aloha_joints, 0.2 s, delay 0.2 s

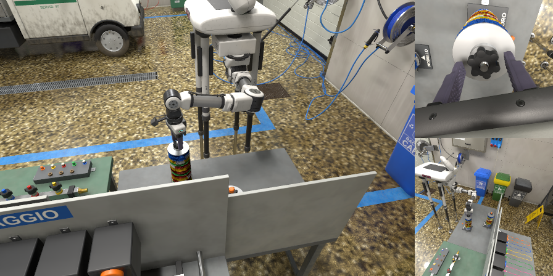R joints 0 95 78 87 -95 -103 164, 642 -387 326, -1 0 -100, -95 -30 1, 56. Torso joints 669. Base. Camera 1514 -416 1079, -75 14 -65, 20 98 -2
[0.007, 1.656, 1.353, 1.515, -1.655, -1.791, 2.865, 0.51, 0.669, 0.000, 0.000, 0.000]

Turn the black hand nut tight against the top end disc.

[0.007, 1.676, 1.367, 1.513, -1.670, -1.782, 2.376, 0.51, 0.666, 0.000, 0.000, 0.000]
